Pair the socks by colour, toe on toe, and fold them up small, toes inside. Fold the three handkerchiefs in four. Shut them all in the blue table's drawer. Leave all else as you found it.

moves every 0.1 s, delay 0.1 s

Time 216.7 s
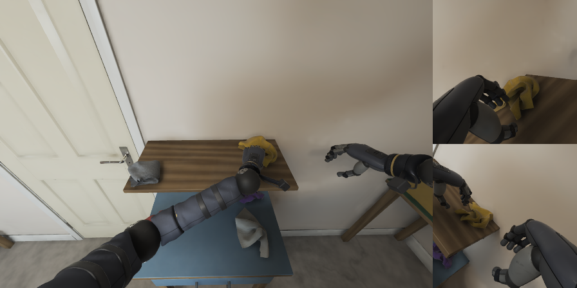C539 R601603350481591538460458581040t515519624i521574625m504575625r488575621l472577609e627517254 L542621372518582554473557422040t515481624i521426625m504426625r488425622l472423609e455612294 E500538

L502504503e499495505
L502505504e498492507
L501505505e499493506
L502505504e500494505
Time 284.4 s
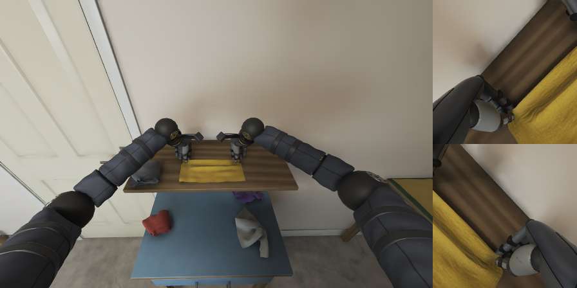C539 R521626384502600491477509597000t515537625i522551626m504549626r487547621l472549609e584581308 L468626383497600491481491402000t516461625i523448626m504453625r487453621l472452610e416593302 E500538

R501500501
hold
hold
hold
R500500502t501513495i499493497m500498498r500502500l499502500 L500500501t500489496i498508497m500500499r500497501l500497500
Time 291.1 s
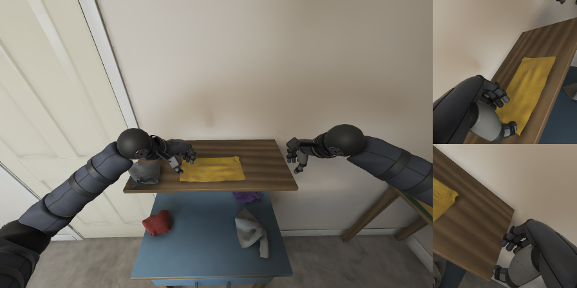C539 R569605353500600504498496600035t515522624i521572626m504572625r487572622l472574609e629572273 L472605351507599515454517413034t515478624i521428625m504429625r487428622l472426609e396598286 E500538

R499499494 L491499492501490499500
hold
hold
hold
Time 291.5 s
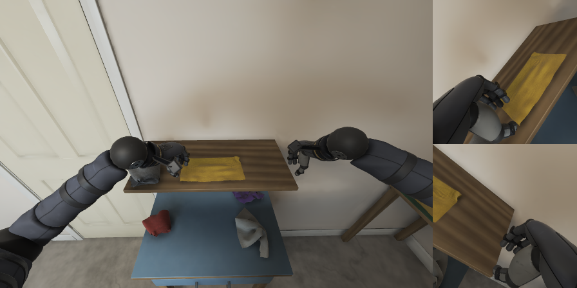C539 R569605352500600505498495600035t515522624i521572626m504572625r487572622l472574609e630572272 L471605349506598516460518410034t515478624i521428625m504429625r487428622l472426609e395599284 E500538

R500500500
hold
R499499498
hold
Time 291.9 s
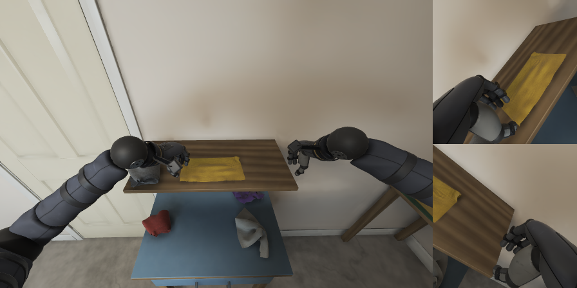C539 R568605351500600505498495600035t515522624i521572626m504572625r487572622l472574609e630572272 L471605349506598516460517410034t515478624i521428625m504429625r487428622l472426609e395599284 E500538

R500499500
hold
hold
B499500500
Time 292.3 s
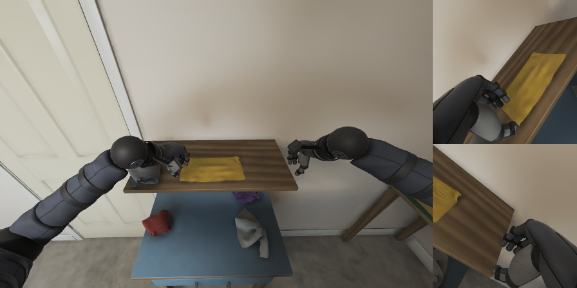C539 R568605351500600505498495600035t515522624i521572626m504572625r487572622l472574609e630572272 L471605349506598516460517410034t515478624i521428625m504429625r487428622l472426609e395599284 E500538

B491500500
B477500501
B462500501
B451500502
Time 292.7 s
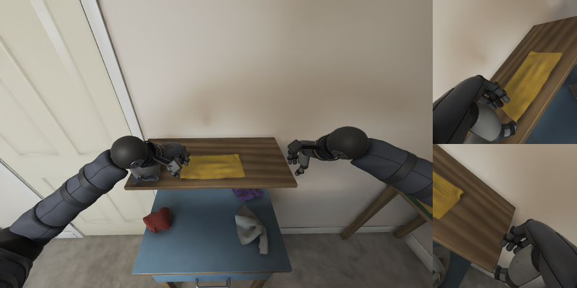C539 R568606351500600504498496600035t515522624i521572626m504572625r487572622l472574609e630572269 L471606348506599515460517410034t515478624i521428625m504429625r487428622l472426609e395598281 E500538

B446500503
B446500503
B452500502
B463500502
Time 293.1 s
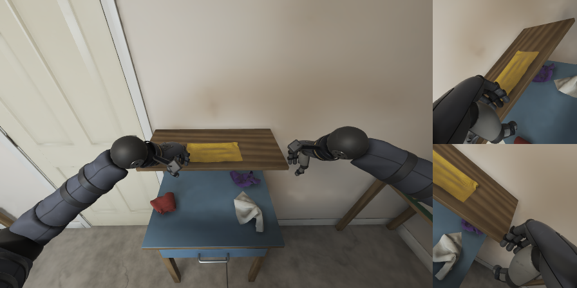C538 R568604352500600506498494600035t515522624i521572626m504572625r487572622l472574609e630572275 L471605350506598517460518410034t515478624i521428625m504429625r487428622l472426609e395599287 E500538

B478500501
hold
hold
hold
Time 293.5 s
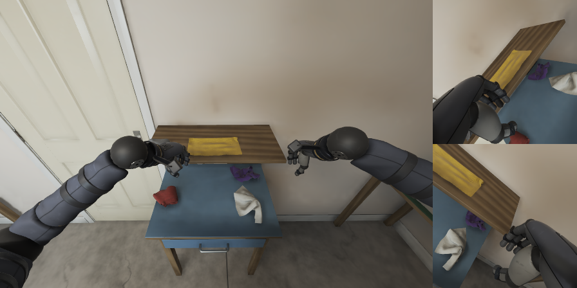C539 R568605351500600505498495600035t515522624i521572626m504572625r487572622l472574609e630572272 L471605349506598516460517410034t515478624i521428625m504429625r487428622l472426609e395599284 E500538

hold
hold
hold
hold
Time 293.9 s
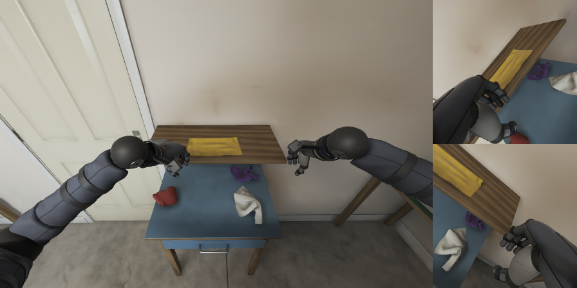C538 R568605352500600505498495600035t515522624i521572626m504572625r487572622l472574609e630572273 L471605349506598516460517410034t515478624i521428625m504429625r487428622l472426609e395599284 E500538

hold
hold
hold
R500500499 L500500499
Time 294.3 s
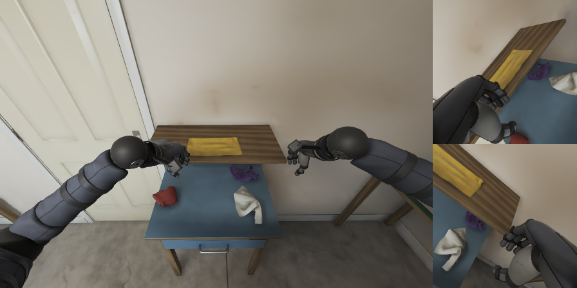C539 R568605351500600505498495600035t515522624i521572626m504572625r487572622l472574609e630572272 L471605349506598516460517410034t515478624i521428625m504429625r487428622l472426609e395599284 E500538

R500502499 L500502499
R500507499e500507500 L500507499e500507500
R500511500e500513500 L500511500e500512501
R500515501e500516500 L500515501e500516501
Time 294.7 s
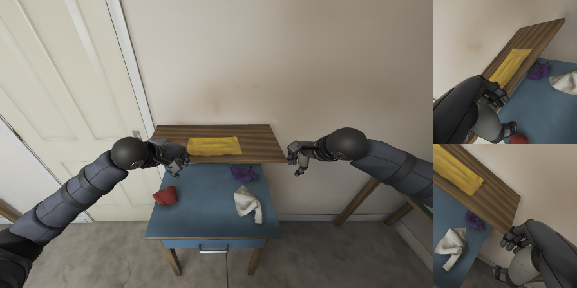C538 R568605352500600505498495600035t515522624i521572626m504572625r487572622l472574609e630572272 L471605349506598516460517410034t515478624i521428625m504429625r487428622l472426609e395599284 E500538

R500518501e500518500 L500518501e500518500
R500522500e500520500 L500522500e500521499
R500524499e500522499 L500524499e500522498
R500523499e500521499 L500523499e500521498
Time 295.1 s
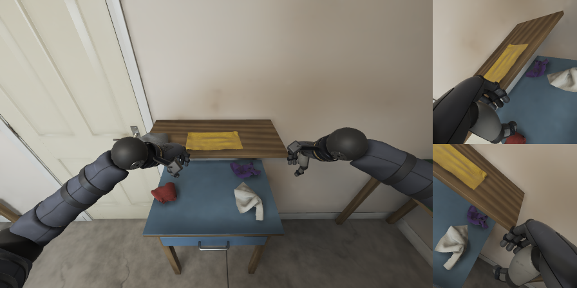C539 R568606352500600505498495600035t515522624i521572626m504572625r487572622l472574609e630572272 L471607349506598516460517410034t515478624i521428625m504429625r487428622l472426609e395599284 E500538

R500521500e500519500 L500521500e499520499
R500519500e500519500 L500520500e500520500
R500519500e500520500 L499519500e500520500
R499520500e500520500 L500520500e500520500
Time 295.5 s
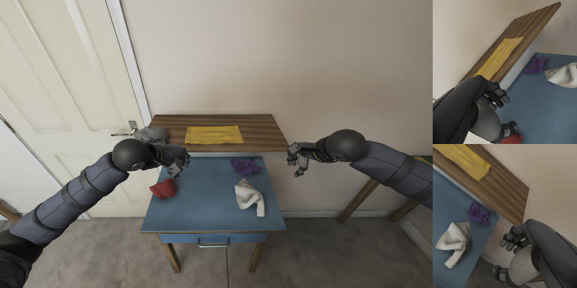C539 R568607352500600505498495600035t515522624i521572626m504572625r487572622l472574609e630573272 L471607349506598516460517410034t515478624i521428625m504429625r487428622l472426609e395599283 E500538

R499520500e500520500 L500519499e500520500
R500518500e500519500 L500518499e500519501
R500519499e500520500 L500520500e500520500
R500520499e500520500 L500520500e500520500
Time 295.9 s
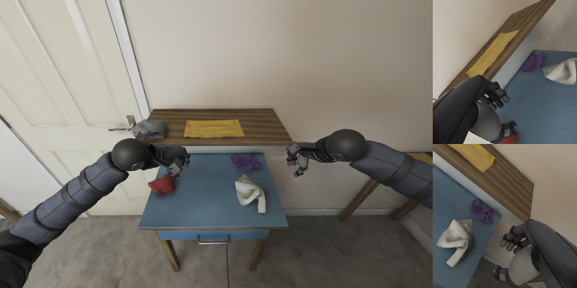C539 R568607352500600505498495600035t515522624i521572626m504572625r487572622l472574609e630572272 L471607349506598516460517410034t515478624i521428625m504429625r487428622l472426609e395599283 E500538

R500520500e500520500 L500519500e500520500
R500519500e500520500 L500518500e500519501
R500520500e500520500 L500521500e500520500
R500520500e500520500 L500521500e500520500
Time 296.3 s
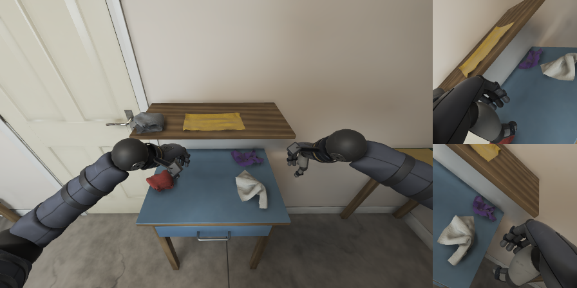C539 R568607351500600505498495600035t515522624i521572626m504572625r487572622l472574609e630572272 L471607349506598516460517410034t515478624i521428625m504429625r487428622l472426609e395599283 E500538

R500519500e500520500 L500520500e500520500
R500519500e500520500 L500518500e500520500
R500519500e500519500 L500518500e500519500
R500519500e500519500 L500519499e500519500
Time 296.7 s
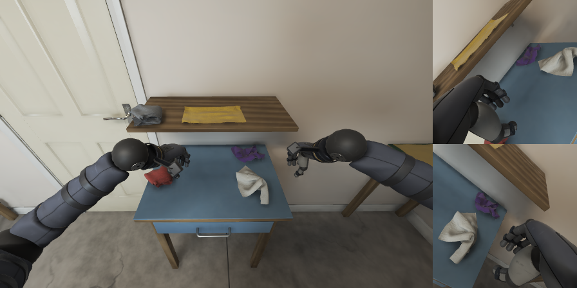C539 R568607352500600505498495600035t515522624i521572626m504572625r487572622l472574609e630573272 L471607349506598516460517410034t515478624i521428625m504429625r487428622l472426609e395599283 E500538

R500520500e500520500 L500520500e499520500
R500521500e500521500 L500521500e500521500
R500521500e500520500 L500521500e500521500
R500520500e500520500 L500520500e500521500
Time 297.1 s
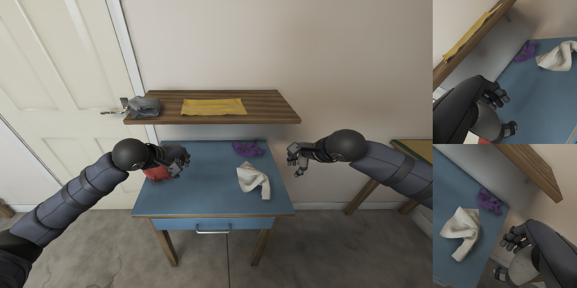C539 R568607352500600505498495600035t515522624i521572626m504572625r487572622l472574609e630572272 L471607349506598516460517410034t515478624i521428625m504429625r487428622l472426609e395599283 E500538

R500519499e500520500 L500519500e500520500
R500518499e500520500 L500518500e500519500
R500519500e500519500 L500519499e500519500
R500519500e500519500 L500519499e500520500
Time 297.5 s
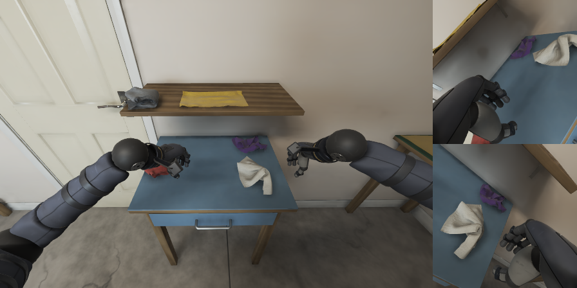C539 R568607352500600505498495600035t515522624i521572626m504572625r487572622l472574609e630573272 L471607349506598516460518410034t515478624i521428625m504429625r487428622l472426609e395599283 E500538

R500520500e500520500 L499521500e500520500
R500520500e500521500 L500520500e500520500
R500519500e500520500 L500519500e500519501
R500516500e500519501 L500516500e500518502
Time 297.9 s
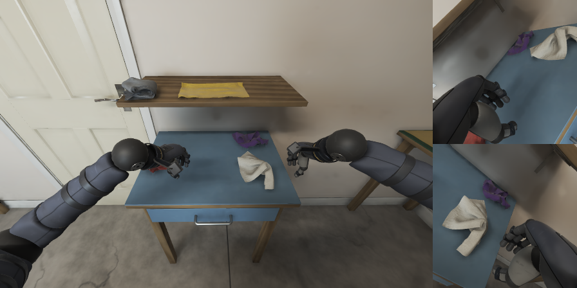C539 R568607352500600505498495600035t515522624i521572626m504572625r487572622l472574609e630572272 L471607349506598516460517410034t515478624i521428625m504429625r487428622l472426609e395599283 E500538

R500512500e500516501 L500513500e500516502
R500508500e500511501 L500508500e501511502
R500504500 L500503500
hold
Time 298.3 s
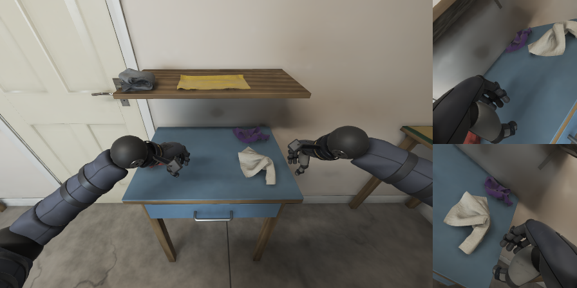C539 R568605352500600505498495600035t515522624i521572626m504572625r487572622l472574609e630572272 L471605349506598516460517410034t515478624i521428625m504429625r487428622l472426609e395598284 E500538

hold
hold
R501501501t500499501i500501500m500501500r500501500l500501500 L502501500501500500500t500501500i500499500m500499500r500499500l500499500
R508500507t500495501i500505500m500505500r500505500l500505500 L514503500504498498500t500505500i500495500m500494500r500494500l500494500
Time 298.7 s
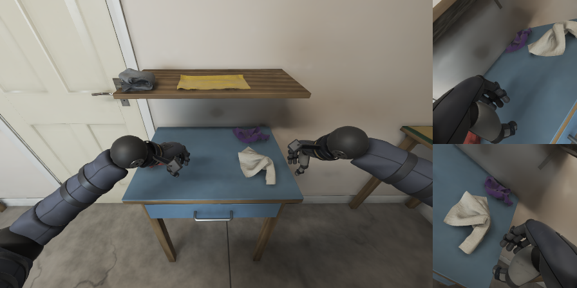C539 R569605352500600505498495600035t515522624i521572626m504572625r487572622l472574609e630572272 L471605349506598517460518410035t515478624i521428625m504429625r487428622l472426609e395599284 E500538

R516499514t500495500m500505500 L527505500507496497500
R520498517r500504500 L533506501509496497500l500496500
R520499518 L534507502510496497500
R519498518 L533507501510496496500
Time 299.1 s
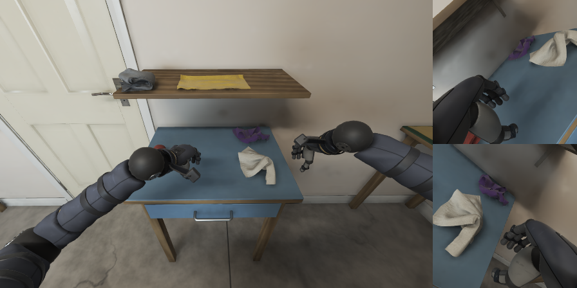C539 R576604359500600505498495600045t515517624i521577626m504577625r487577622l472579609e630571272 L484607351509595529466531411044t515483624i521423625m504423625r487423622l472421609e404606286 E500538

R519498517 L533506501509495496500
R519498517501501500500 L533506501509495496500
R520499517 L534506501510496497500
R520499518 L534506501510496497500
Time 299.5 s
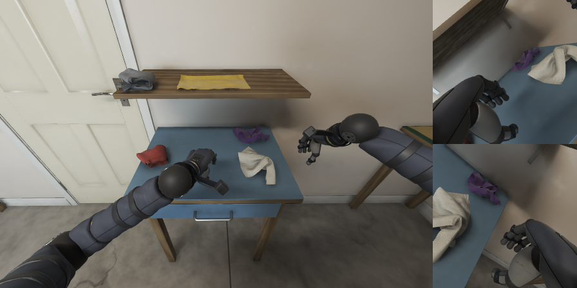C539 R586604367499600505499495600045t515517624i521577626m504577625r487577622l472579609e629571273 L500610352512588545475547415045t515483624i521423625m504423625r487422622l472421609e417613287 E500538

R518499516 L533507502509496496500e528513499
R510499510 L530508504508496497500e527510500
L529508507507496498500e527508500
R500500500 L529508508506497499500e528506500
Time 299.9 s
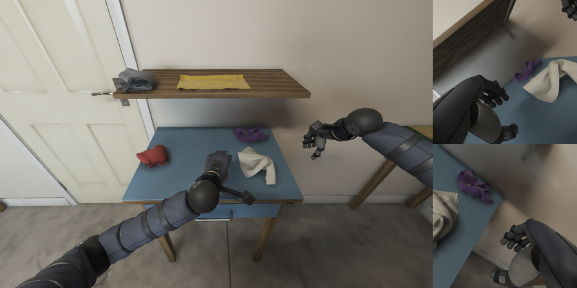C539 R589603371499600505499495600045t515517624i521577626m504577625r487577622l472579609e629571275 L514613355512582555482557420045t515483624i521423625m504423625r487422622l472421609e430618287 E500538

L529508508506497499500e527505500
L529509508506497499500e527504500
L529509508506497499500e527503500
L528508508506497499500
